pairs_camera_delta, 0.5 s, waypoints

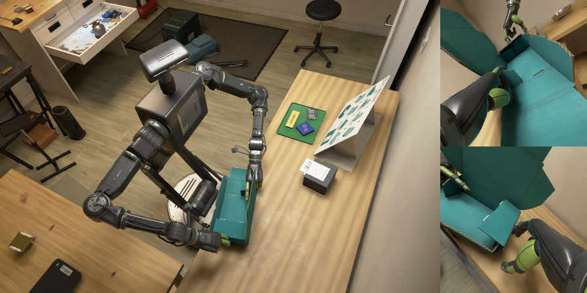R -18 388 1234, 18 48 86, 98 2 -21, 71, tips 15 4 125, 24 90 125, 7 90 125, -10 41 66, -21 39 59. L 144 210 1439, 3 85 52, 17 -52 84, 0, tips 22 -87 80, 23 -146 94, 6 -40 64, -10 -38 58, -22 -38 54. Base. Camera 2138, -11 -60 -79

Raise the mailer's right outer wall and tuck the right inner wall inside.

R: position x=+1 y=+1 z=-1 rotation rx=+0.0 ry=-0.3 rz=-0.4 grip=-1 thumb thumb_x=+0 thumb_y=+0 thumb_z=+0 index index_x=+0 index_y=+0 index_z=+0 middle middle_x=+0 middle_y=-1 middle_z=+1 little little_x=+0 little_y=+1 little_z=-1 | L: position x=+4 y=+1 z=+6 rotation rx=+1.3 ry=-0.2 rz=-0.5 thumb thumb_x=+0 thumb_y=-1 thumb_z=-2 index index_x=+6 index_y=+14 index_z=+14 ring ring_x=+0 ring_y=+0 ring_z=+0 little little_x=+0 little_y=+0 little_z=+0 | base forward=+0 left=+0 turn_left=+0.0
